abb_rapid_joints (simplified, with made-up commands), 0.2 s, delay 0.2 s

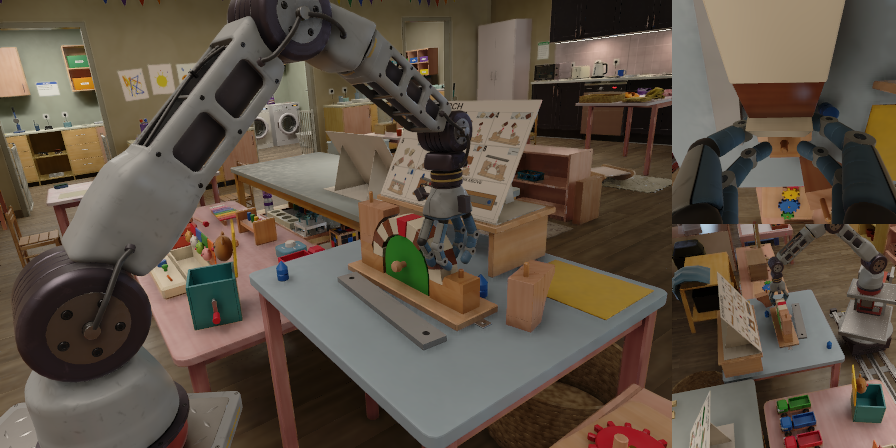R joints 51 40 86 -3 54 8, 695 -498 112, -3 -2 -100, 54 -84 0, 44, tips 18 -31 147, 18 29 147, -18 23 146, -18 -23 146. Torso joints 332. Base. Camera -126 -319 472, 95 5 -31, 2 -100 -9
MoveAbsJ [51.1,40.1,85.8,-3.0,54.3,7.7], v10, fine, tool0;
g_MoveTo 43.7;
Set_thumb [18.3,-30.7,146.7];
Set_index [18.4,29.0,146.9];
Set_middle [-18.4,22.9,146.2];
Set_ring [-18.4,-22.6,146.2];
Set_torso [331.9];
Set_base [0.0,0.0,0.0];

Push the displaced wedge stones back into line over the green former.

MoveAbsJ [51.1,40.2,85.7,-3.0,54.3,7.8], v10, fine, tool0;
g_MoveTo 45.6;
Set_thumb [18.3,-31.8,146.8];
Set_index [18.4,29.9,146.7];
Set_middle [-18.4,23.0,146.0];
Set_ring [-18.4,-22.8,146.0];
Set_base [0.1,0.0,0.0];
